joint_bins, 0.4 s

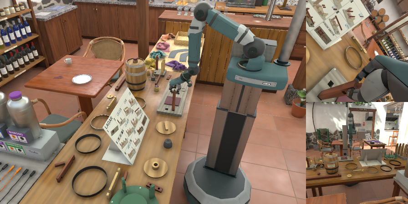R joints 94 57 127 -43 -18, 32 -436 189, -19 -5 -98, 17 -99 1, 6, tips 16 32 124, 16 61 125, 6 45 62. Torso joints 936. Base. Camera 1337 -41 1049, -75 -32 -57, -40 92 0

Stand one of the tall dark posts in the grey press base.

128 134 124 126 128 0 128 128 128 128 128 128 128 128 128 128 128 128 128
